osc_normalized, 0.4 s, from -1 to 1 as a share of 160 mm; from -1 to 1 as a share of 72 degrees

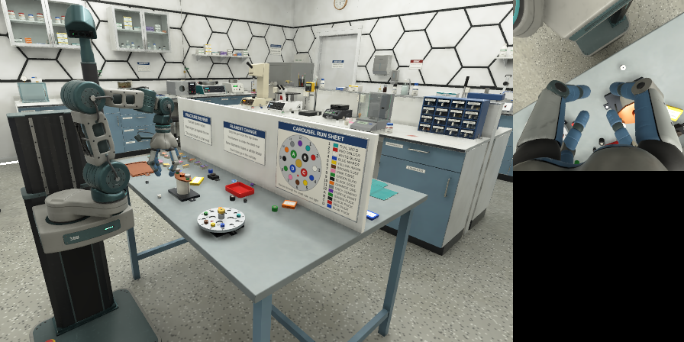R 127 343 1002, 2 -5 -100, -24 97 -5, 48, tips 0 -32 158, 39 0 158, 0 34 158, -38 0 158. Base. Camera 1244 -119 1407, -72 61 -33, 64 76 2

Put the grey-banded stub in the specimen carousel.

[-0.691, 0.078, -0.021, 0.016, 0.002, -0.001, 0.71, 0.000, 0.044, 0.003, -0.088, 0.000, 0.003, 0.000, -0.043, 0.003, 0.060, 0.000, 0.002, 0.000, 0.000, 0.000]
